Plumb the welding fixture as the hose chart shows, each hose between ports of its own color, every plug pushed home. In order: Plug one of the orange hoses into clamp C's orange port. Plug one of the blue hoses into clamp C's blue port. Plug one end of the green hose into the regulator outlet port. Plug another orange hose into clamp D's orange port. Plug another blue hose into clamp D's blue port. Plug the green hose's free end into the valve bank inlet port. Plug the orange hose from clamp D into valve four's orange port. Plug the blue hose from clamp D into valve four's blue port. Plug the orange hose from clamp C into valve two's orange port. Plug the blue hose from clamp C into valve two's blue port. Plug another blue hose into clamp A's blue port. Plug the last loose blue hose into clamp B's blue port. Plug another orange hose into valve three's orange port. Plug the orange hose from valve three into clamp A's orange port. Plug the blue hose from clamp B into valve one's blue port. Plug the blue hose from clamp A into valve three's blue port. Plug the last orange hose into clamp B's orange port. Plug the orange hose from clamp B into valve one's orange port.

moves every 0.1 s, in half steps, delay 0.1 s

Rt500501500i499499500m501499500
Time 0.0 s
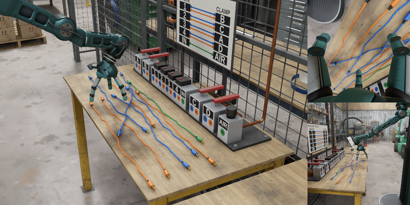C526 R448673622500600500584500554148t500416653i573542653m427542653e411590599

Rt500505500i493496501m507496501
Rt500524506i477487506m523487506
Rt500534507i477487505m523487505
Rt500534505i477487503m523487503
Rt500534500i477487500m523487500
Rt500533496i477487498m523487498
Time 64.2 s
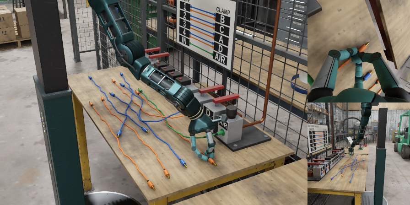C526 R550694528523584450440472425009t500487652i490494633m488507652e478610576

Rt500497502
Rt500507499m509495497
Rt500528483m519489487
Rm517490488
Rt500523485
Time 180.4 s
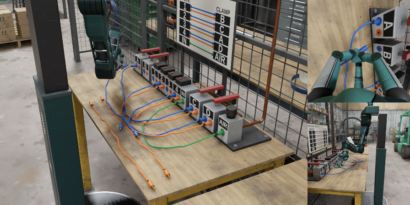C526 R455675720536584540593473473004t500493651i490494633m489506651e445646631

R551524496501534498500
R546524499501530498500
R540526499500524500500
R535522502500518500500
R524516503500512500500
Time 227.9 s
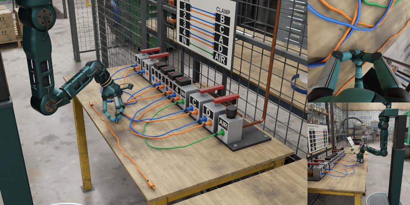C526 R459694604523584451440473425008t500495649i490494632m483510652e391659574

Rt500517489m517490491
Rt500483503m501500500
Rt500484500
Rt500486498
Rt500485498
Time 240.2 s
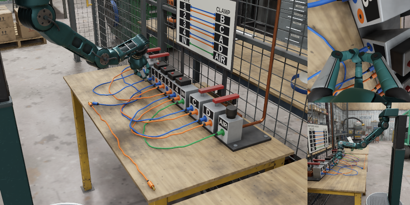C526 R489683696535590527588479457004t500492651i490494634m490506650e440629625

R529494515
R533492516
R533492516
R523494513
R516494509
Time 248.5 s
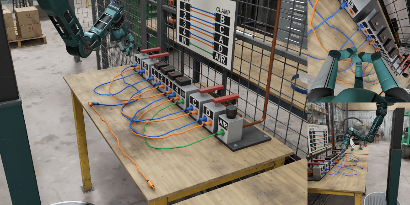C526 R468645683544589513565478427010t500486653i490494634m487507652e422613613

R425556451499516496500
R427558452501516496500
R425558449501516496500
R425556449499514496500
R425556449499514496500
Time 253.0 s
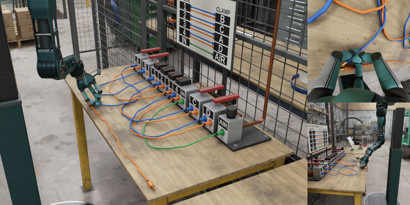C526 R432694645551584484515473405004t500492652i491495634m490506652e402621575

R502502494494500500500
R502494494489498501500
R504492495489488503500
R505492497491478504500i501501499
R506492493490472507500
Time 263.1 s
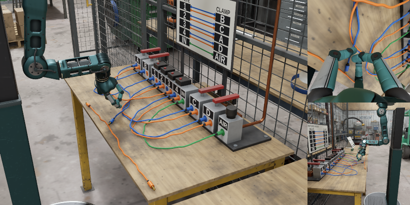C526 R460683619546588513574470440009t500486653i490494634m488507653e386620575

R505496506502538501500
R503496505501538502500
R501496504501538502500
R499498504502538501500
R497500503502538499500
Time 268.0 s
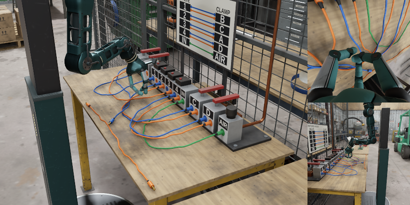C526 R487675632530588462460475412009t500486653i490494634m488507653e426620583

hold
hold
hold
hold
hold
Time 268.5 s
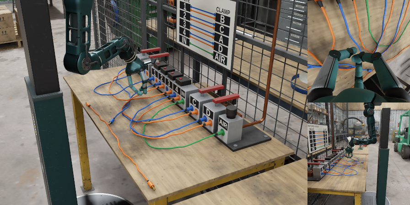C526 R487675632530588462460476412009t500486653i490494634m488507653e426620583

hold
B500500497
B499500490
B499500481
B499500473
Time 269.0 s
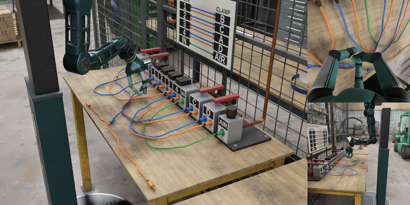C526 R487674631529588462459476412009t500486653i490494634m488507653e426620582

B499500466
R500500498 B498500459
B497500453
B497500446
B497500440
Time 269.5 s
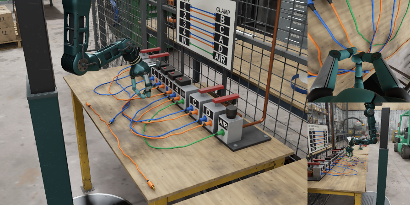C526 R491675621524588458447476419009t500486653i490494634m488507653e424620581

B497500435
B496500431
B496500426
B496500422
B496500419
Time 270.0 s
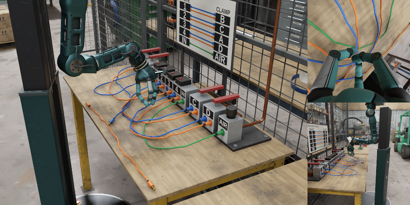C526 R495675601513588454429476434009t500486653i490494634m488507653e420620579

B496500418
B496500417
B496500415
B495500415
B495500416
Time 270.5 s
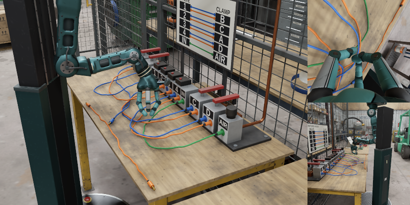C526 R493675576498588452412476459009t500486653i490494634m488507652e415620578

B496500418
B496500421
B496500424
B496500427
B496500432
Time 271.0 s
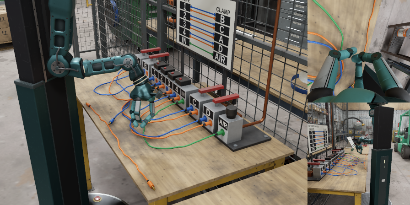C526 R483675553484588455404476487009t500486653i490494634m488507653e410620579

B497500437
B497500443
B497500449
B497500456
B498500463
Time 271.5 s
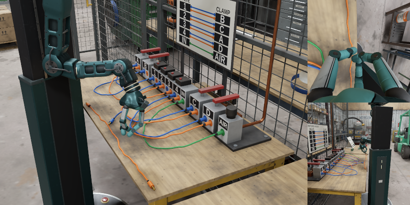C526 R472675539474588460403476509009t500486653i490494634m488507653e406620580

B499500471
B499500478
B499500486
R502500501 B499500494
B494500499
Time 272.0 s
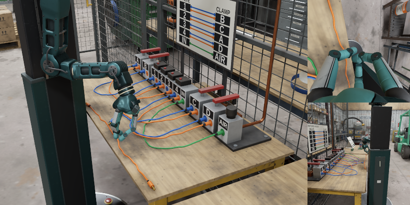C526 R466675533470588462405476519009t500486653i490494634m488507653e404620581

B483500500
B470500499
B457500498
B447500498
B441500498
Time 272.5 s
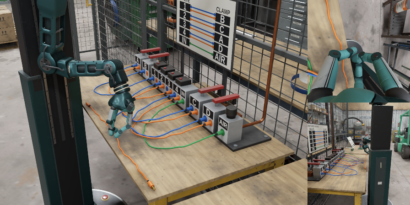C526 R459675542470588463405475519009t500486653i490494634m488507653e397620590

B439500498
B440500498
B444500499
B451500499
B461500499
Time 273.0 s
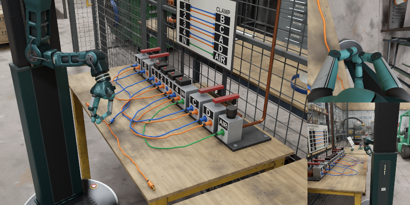C526 R439674567470588462405476520009t500486653i490494634m488507653e378620615

B473500499
B487500500
B498500504
B501500511
B500500519
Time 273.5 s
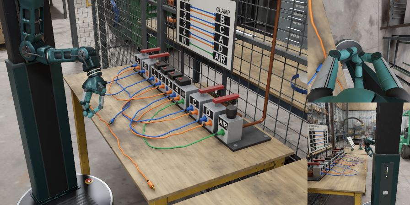C526 R431674577470588462405476520009t500486653i490494634m488507653e370620625

B499500527
B498500534
B498500541
B497500547
B497500553
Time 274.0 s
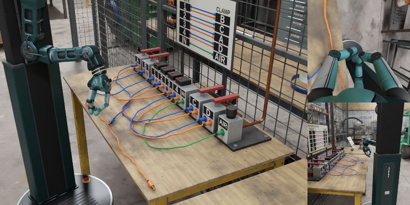C526 R436674584474588459403476510009t500486653i490494634m488507653e371620625

R503500500 B497500559
B497500564
B497500569
B496500573
B496500577
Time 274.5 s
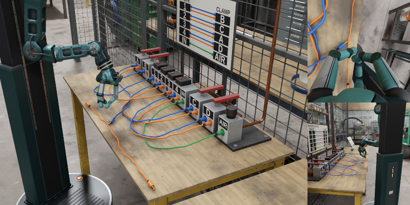C526 R445674600484588455404476488009t500486653i490494634m488507653e372620626

B496500580
B496500582
B496500583
B496500584
B496500584
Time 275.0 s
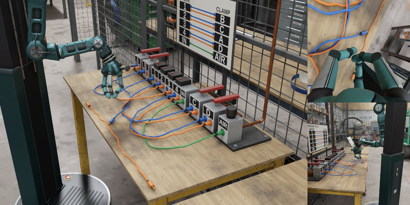C526 R451674625498588452412476460009t500486653i490494634m488507653e373620627

B495500584
B496500582
B496500580
B496500577
B496500574
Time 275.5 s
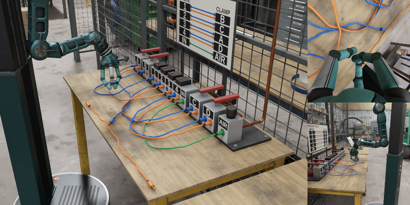C526 R449674650513588453428476435009t500486653i490494634m488507653e374620629

B496500569
B497500564
B497500558
B497500552
B497500546
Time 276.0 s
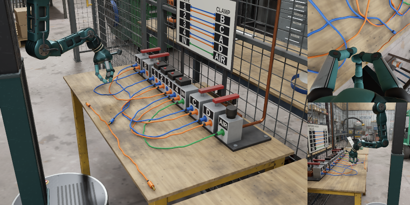C526 R441674670524588458447476419009t500486653i490494634m488507653e374620630

B498500539
B499500532
B499500524
B499500516
R501500498 B499500508
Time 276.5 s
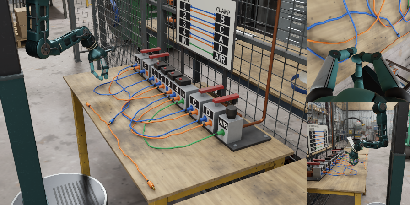C526 R435674679530588462459476412009t500486653i490494634m488507653e374620631

R501500498
hold
hold
R506502485500508500500 B500500500
R512504468498516499500
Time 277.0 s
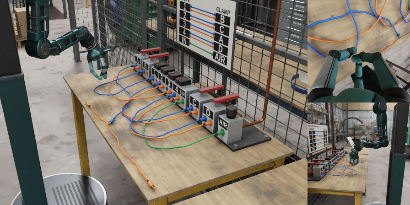C526 R434674680530588462460476412009t500486653i490494634m488507653e374620631

R519506451498524499500
R526506441498530499500
R531506432498534499500
R532506426496536499500
R532506422497536497500
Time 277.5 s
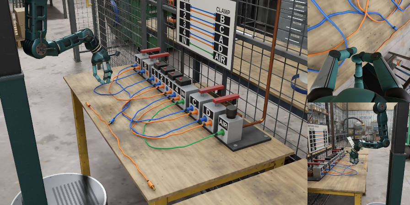C526 R439676667520587455440475424009t500486653i490494634m488507653e370620633

R530506419497536497500
R529506417496538499500
R529504415496538499500
R530504413496538499500
R527506414496536499500
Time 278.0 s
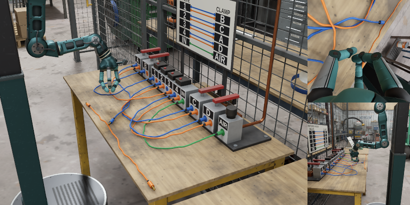C526 R447678644504586449418474450009t500486653i490494634m488507653e369620640

R527508414496536499500
R527510414496536499500
R528514421496534499500
R522518432496530501500
R517524449496524501500
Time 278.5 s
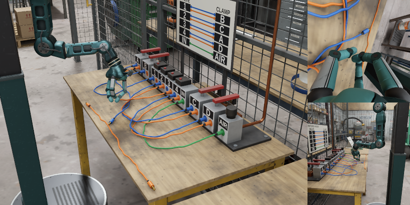C526 R453680621486585449406473481009t500486653i490494634m488507653e379621645

R513526464496518499500
R506522479498510499500
R501514490
R499506496
hold
